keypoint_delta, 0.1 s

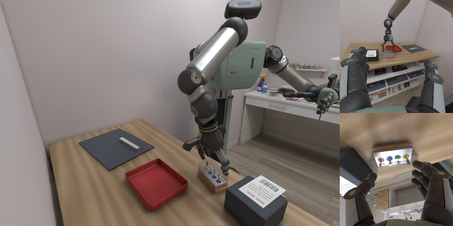R 156 362 505, 26 94 20, -38 -9 92, 81, tips 0 -55 144, 23 45 147, 0 44 146, -23 44 147. L 545 187 663, -97 7 -25, -25 -5 97, 126, tips 0 76 145, 23 -74 147, 0 -74 147, -23 -74 147. Base. Camera 453, 0 33 94, 100 1 0

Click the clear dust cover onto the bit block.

R499500500504500494499501505t500499500i500508499m500507500r500506500 L500500500499500499500500499 B500500500
